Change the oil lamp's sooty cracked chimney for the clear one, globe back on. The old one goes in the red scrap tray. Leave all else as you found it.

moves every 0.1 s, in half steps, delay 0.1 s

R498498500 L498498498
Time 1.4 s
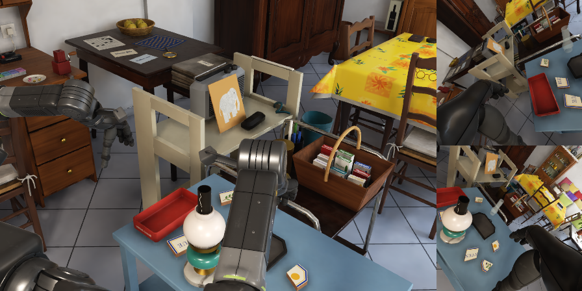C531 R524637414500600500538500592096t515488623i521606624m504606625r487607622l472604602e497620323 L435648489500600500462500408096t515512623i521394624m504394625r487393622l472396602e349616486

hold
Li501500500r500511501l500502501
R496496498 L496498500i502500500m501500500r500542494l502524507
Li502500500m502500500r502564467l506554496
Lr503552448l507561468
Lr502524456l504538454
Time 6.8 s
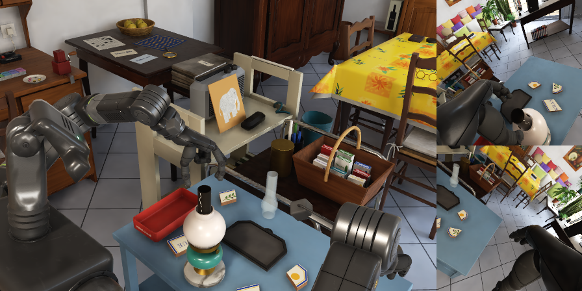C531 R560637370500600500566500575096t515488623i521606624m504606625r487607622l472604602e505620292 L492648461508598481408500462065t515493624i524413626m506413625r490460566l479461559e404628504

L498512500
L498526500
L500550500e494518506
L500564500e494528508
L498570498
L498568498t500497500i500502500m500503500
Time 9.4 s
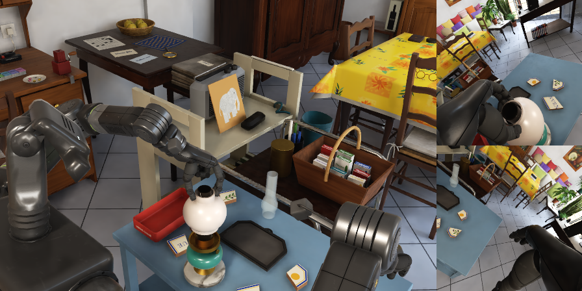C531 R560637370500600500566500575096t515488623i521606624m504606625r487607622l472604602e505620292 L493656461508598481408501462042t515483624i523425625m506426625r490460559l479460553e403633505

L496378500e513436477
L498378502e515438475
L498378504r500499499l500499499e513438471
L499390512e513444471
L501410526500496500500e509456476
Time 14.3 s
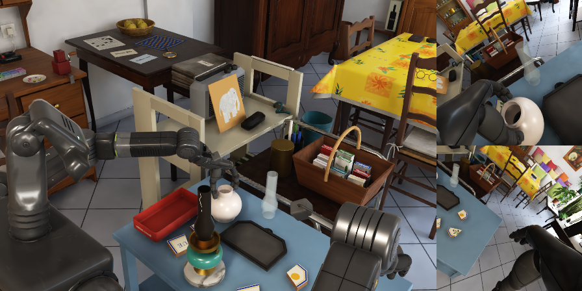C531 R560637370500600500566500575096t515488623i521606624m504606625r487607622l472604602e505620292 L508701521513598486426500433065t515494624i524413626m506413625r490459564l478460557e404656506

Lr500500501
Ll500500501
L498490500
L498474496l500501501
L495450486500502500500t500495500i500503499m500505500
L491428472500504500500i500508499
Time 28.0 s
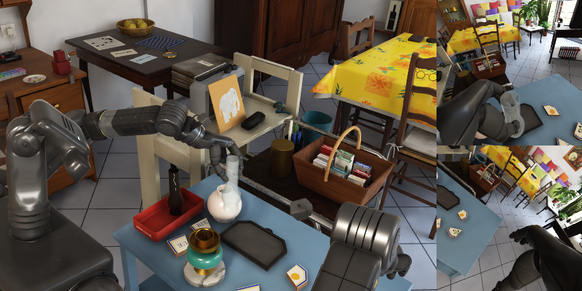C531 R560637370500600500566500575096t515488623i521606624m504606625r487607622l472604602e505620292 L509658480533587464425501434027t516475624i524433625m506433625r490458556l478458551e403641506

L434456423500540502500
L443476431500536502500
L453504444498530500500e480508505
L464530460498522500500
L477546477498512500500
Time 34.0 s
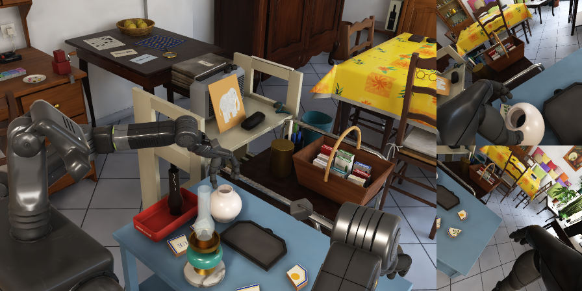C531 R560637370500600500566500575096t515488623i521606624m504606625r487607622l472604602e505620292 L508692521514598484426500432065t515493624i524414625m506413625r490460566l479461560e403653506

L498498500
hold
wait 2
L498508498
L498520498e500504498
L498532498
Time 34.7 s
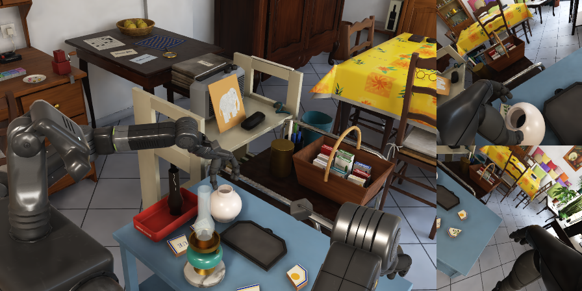C531 R560637370500600500566500575096t515488623i521606624m504606625r487607622l472604602e505620292 L508694521514598485426500432065t515493624i524414625m506413625r490460566l479461560e403653506

L496534500t500498500i500503500m500503500
L496530500t500495500i500505500m500505500
L498520500i500505500
L498508500502500500500t500496500i500505500m500505500
Lt500496500i500505500m500505500
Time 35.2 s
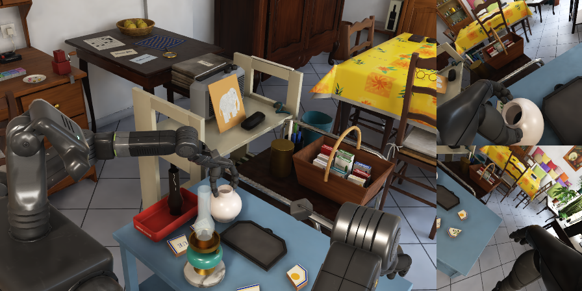C531 R560637370500600500566500575096t515488623i521606624m504606625r487607622l472604602e505620292 L508701521514598485426500432056t515489624i524418625m506418625r490460566l479461560e403656506

Lt500496500i500505500
Lt500496500i500505500m500505500
Lt500496500i500505500m500505500
Lt500501500i500505500
Lt500501500i499500500m500504500
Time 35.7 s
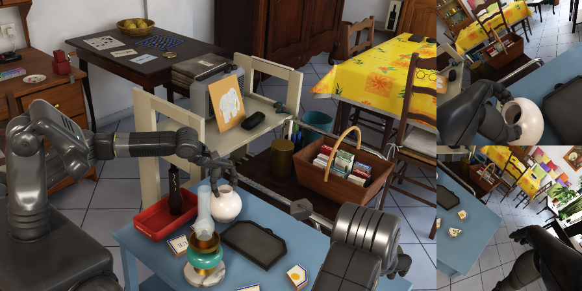C531 R560637370500600500566500575096t515488623i521606624m504606625r487607622l472604602e505620292 L508701521514598485426500432045t515485625i524425626m506425625r490460566l479461560e403656506

Lt501492499i499503499m500502499r500500499l500500499
Lt501482498i499506499m500505499r500500497l500500498
Lt502476495i499511498m500508497l501500497
Lr500500497
L498488500t501478495i499513497m500511497r500500497l501499497
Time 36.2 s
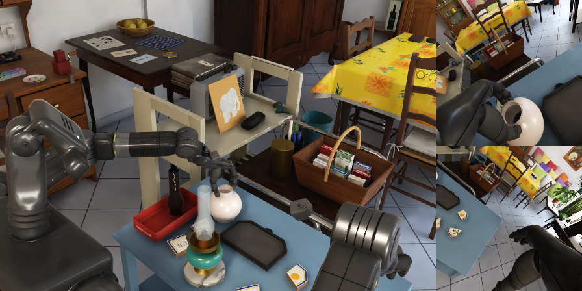C531 R560637370500600500566500575096t515488623i521606624m504606625r487607622l472604602e505620292 L508701521514598485426500432042t515483624i524425625m506426625r490460563l479461557e403656506

L498472500i499513498
L498444500r500500497l500500498
L498416500r500500497l500500498
L498392500e506446500
L498380498r499499498l500499498e510438498
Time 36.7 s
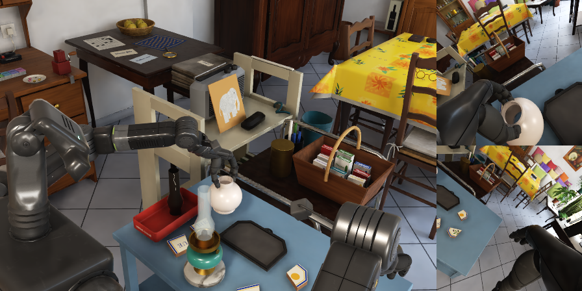C531 R560637370500600500566500575096t515488623i521606624m504606625r487607622l472604602e505620292 L508690521514598485426500432042t514483624i524426626m507426625r491460559l479460554e403652506

L496374496e512436495
L493376488498502500500e512440493
L491378478500504500500t502478495r500499499l500499499e510442492
L488380466500506500500e509438488
L486384453500508500500
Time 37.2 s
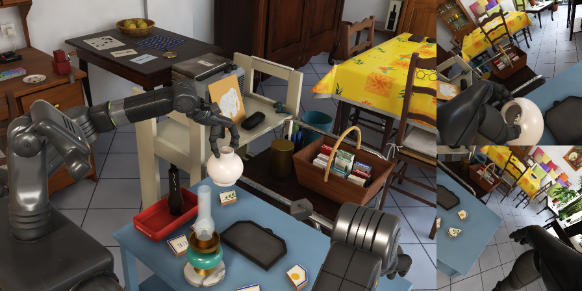C531 R560637370500600500566500575096t515488623i521606624m504606625r487607622l472604602e505620292 L507661518514598485425500434042t514483624i524426626m507426625r490459557l478459552e405638505

L483388439500510500500m499510497r500499499l500499499
L481402427500514500500
L478410417500514500500
L476418411500516502500
L474422405500516502500e501452484
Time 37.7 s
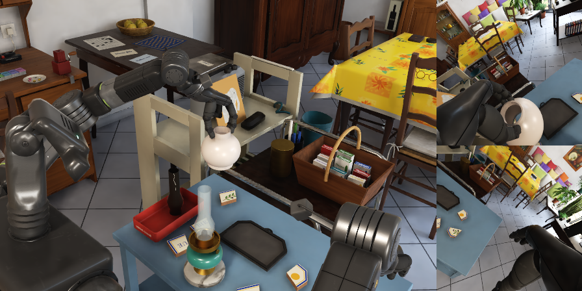C531 R560637370500600500566500575096t515488623i521606624m504606625r487607622l472604602e505620292 L503637501512598484419501441042t514483624i524426626m506426625r490458556l478458551e406625502

L473422401500518500500
L473424401500516500500
L473428401500516500500
L474432403500516500500
L476448409500516500500
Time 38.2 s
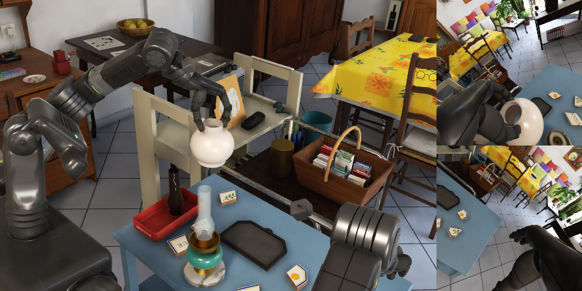C531 R560637370500600500566500575096t515488623i521606624m504606625r487607622l472604602e505619291 L497619477510598483412501453042t514483624i524426626m506426625r490458556l478458551e407615498

L476474419500514500500e505476484
L481516437500512502500e500498498
L486558457500508502500e497526514
L491588476e489544527
L495612488t503478496r500499500e489560533
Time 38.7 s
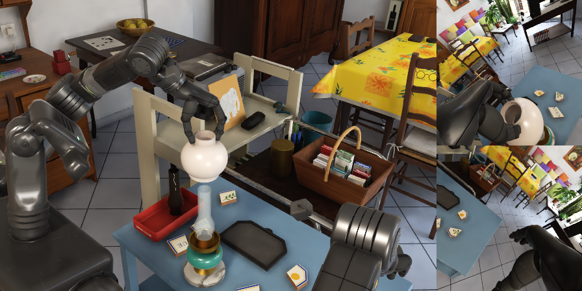C531 R560637370500600500566500575096t515488623i521606624m504606625r487607622l472604602e505620292 L493621461507598483408500462042t514483624i524426626m506426625r490458556l478458551e408612496

L496618498e487562531
L498620500e487564529
L498618500e489564525
L498610498e491562520
L496598498e495554514
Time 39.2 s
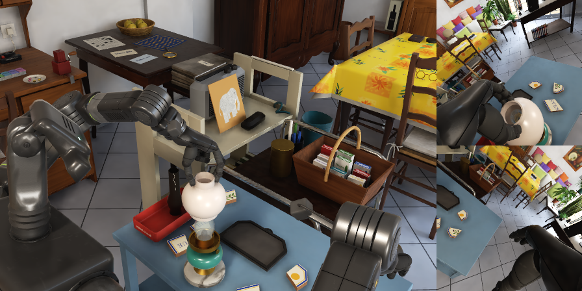C531 R560637370500600500566500575096t515488623i521606624m504606625r487607622l472604602e505620292 L493650460507598483408500462042t515483624i524426626m506426625r490457556l478458551e405627503

L496582500e496546510
L498560500e494534508
L498542500e498522504
L498522500
L496508500
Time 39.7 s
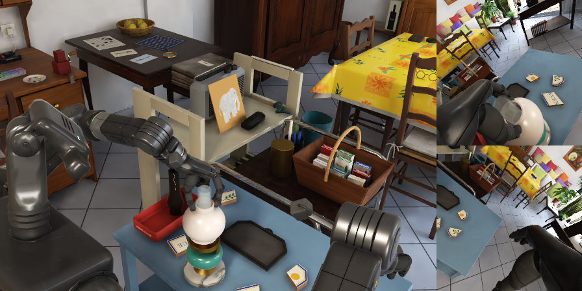C531 R560637370500600500566500575096t515488623i521606624m504606625r487607622l472604602e505620292 L493668460507598483408500462042t515483624i524426626m506426625r490457556l478458551e404637505

hold
hold
hold
L498500500498502496500
L498502502496502494500
L498504502
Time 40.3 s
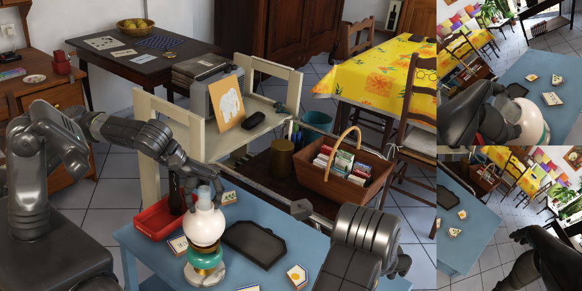C531 R560637370500600500566500575096t515488623i521606624m504606625r487607622l472604602e505620292 L493669460508598482407501462042t515483624i524426626m506426625r490457556l478458551e403638506

L498502502
L498506500t501478495i498513497
L498510500
L498512500
L498510500
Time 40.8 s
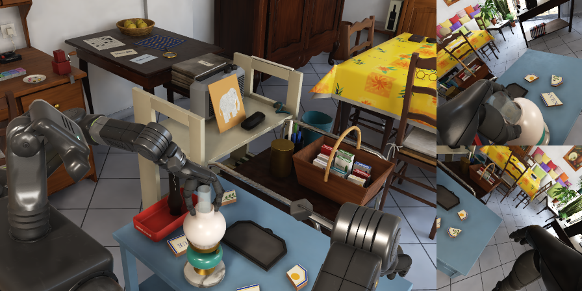C531 R560637370500600500566500575096t515488623i521606624m504606625r487607622l472604602e505620292 L493671461509598481407501462042t515483624i524426625m506426625r490457556l478458551e402640506

L496504500
L496500500
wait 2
Lt500489499i499506499m500505499
Lt500501500i500501500m500501500
Li500499500m500499500
Lt500501500i500498500m500498500
Lt500501500i500498500m500498500
L498498500t500502500i500497500m500497500
Lt500507500i500492500m500492500r500501502l501502502
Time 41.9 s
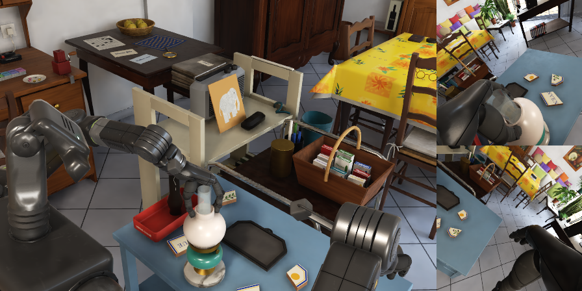C531 R560637370500600500566500575096t515488623i521606624m504606625r487607622l472604602e505620292 L493672461509598481407501462047t515486624i524423626m506424625r490457556l478458551e402641507

L498494500t500512500i500487500m500487500r500502506l500501503
L498482500t500514500i500485500m500485500r500501505l501502506
L498462500m500489500r500501503l500501504
L498434500t500505500r500500502
L496410500r500500502l500500502
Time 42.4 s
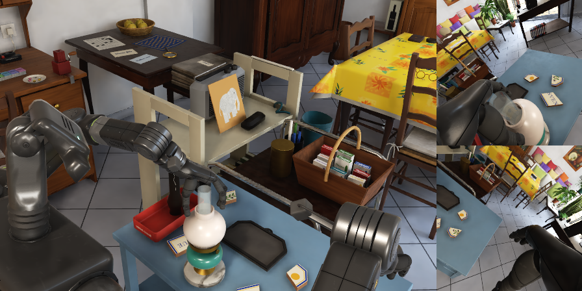C531 R560637370500600500566500575096t515488623i521606624m504606625r487607622l472604602e505620292 L493669461509598481407501462077t515500625i524407626m506408625r490459561l479460556e402640506

L496390500r500500502e507434486
L492382498r500500502
L474386493r500500502l500500501
L451400488
L433428483r500501501
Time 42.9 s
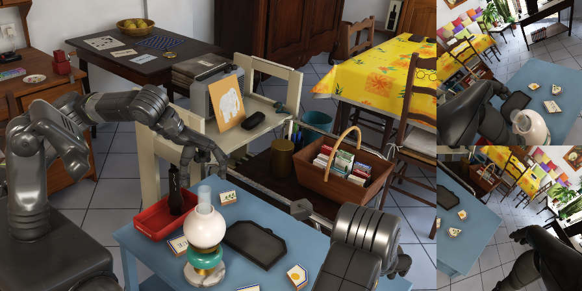C531 R560637370500600500566500575096t515488623i521606624m504606625r487607622l472604602e505620292 L491645460509598481407501462081t515501625i524406626m506406625r490459564l478460558e403626503

L425452481r500501501l501501501
L437476483
L455486488
L476494493
hold
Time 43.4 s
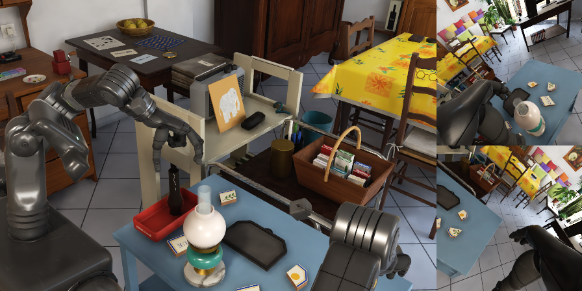C531 R559637370500600500566500575096t515488623i521606624m504606625r487607622l472604602e505620292 L477634456510598481407502462081t515501625i524406626m506406625r490460566l479461560e395621504

hold
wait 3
L498500502
hold
hold
L498500500
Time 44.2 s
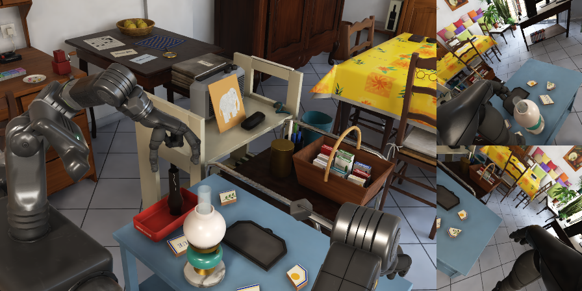C531 R560637370500600500566500575096t515488623i521606624m504606625r487607622l472604602e505620292 L476634456509598481407501462081t515501625i524406626m506406625r490460566l479461560e395621504

hold
hold
hold
hold
hold
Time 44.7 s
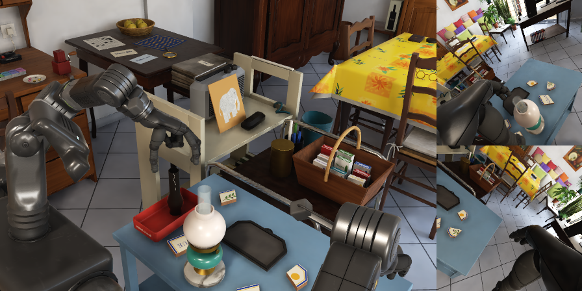C531 R560637370500600500566500575096t515488623i521606624m504606625r487607622l472604602e505620292 L476634456509598481407501462081t515501625i524406626m506406625r490460566l479461560e395621504

hold
hold
hold
hold
hold
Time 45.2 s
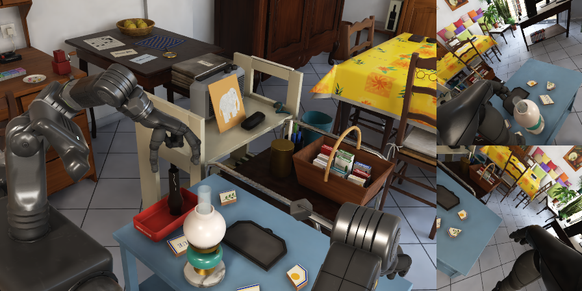C531 R560637370500600500566500575096t515488623i521606624m504606625r487607622l472604602e505620292 L476634456509598481407501462081t515501625i524406626m506406625r490460566l479461560e395621504

done
